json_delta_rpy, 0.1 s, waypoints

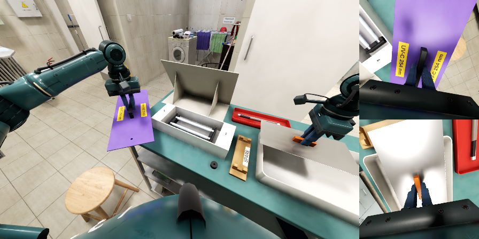R 404 -418 131, 0 -2 -100, 91 -41 1, 11. L 516 240 163, 1 0 -100, -32 95 0, 14. Base. Camera 113 5 466, 74 5 -67, 6 -100 0

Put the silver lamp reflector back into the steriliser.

{"right": {"position": {"x": 30.2, "y": 90.7, "z": 0.5}, "rotation": {"roll": 1.2, "pitch": 0.4, "yaw": 0.1}, "grip": 0.00}, "left": {"position": {"x": -0.3, "y": 0.0, "z": 1.5}, "rotation": {"roll": -0.2, "pitch": -0.1, "yaw": 0.6}, "grip": 0.00}, "base": {"forward": -0.2, "left": -0.1, "turn_left": 0.0}}
